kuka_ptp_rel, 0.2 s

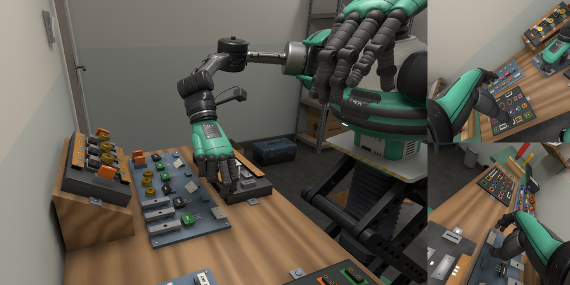R joints 104 28 -101 84 121 -53 -43, 521 26 79, -1 1 -100, 3 100 1, 47, tips 15 15 124, 24 77 125, 6 78 125, -10 40 66, -21 38 59. L joints 128 71 -79 121 90 -95 50, 431 243 319, 0 0 -100, -100 0 0, 96, tips 15 12 123, 21 -106 124, 4 -106 125, -13 -107 122, -28 -104 102. Torso joints 222. Base. Camera 736 500 387, -36 -85 -38, -92 39 0

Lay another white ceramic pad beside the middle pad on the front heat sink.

R: PTP_REL {A1 -2.97, A2 -2.01, A3 -0.04, A4 -2.61, A5 -1.25, A6 1.41, A7 -1.25}
R: GRIP(46.9)
L: PTP_REL {A1 0.08, A2 -0.11, A3 0.05, A4 0.10, A5 0.04, A6 -0.11, A7 0.18}
